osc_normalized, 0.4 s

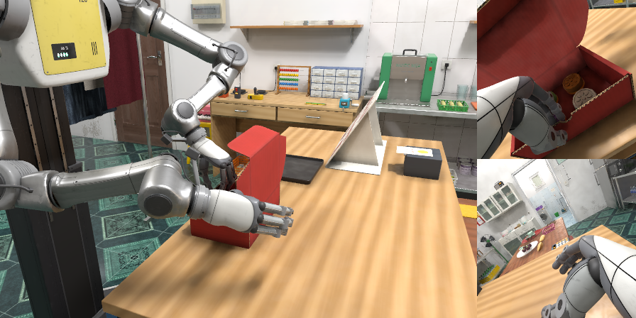R 725 -115 998, 30 85 -42, 94 -33 0, 63, tips 12 11 134, 25 90 135, 6 90 135, -11 91 131. L 497 71 918, 0 0 -100, -100 -1 0, 14, tips 16 -35 134, 25 -66 135, 6 -64 135, -11 -67 131. Base. Camera 943 -759 1366, -38 85 -35, 91 41 -1

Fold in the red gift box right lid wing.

[-0.002, -0.002, -0.001, 0.000, 0.000, 0.000, -0.22, 0.000, 0.000, 0.000, 0.000, 0.000, 0.000, 0.000, 0.000, 0.000, 0.000, 0.000, 0.000, 0.000, -0.003, -0.009, 0.000, 0.000, 0.000, 0.95, -0.003, -0.018, 0.000, 0.000, 0.037, 0.000, 0.000, 0.040, 0.001, 0.000, 0.031, 0.000, 0.000, 0.000, 0.000]
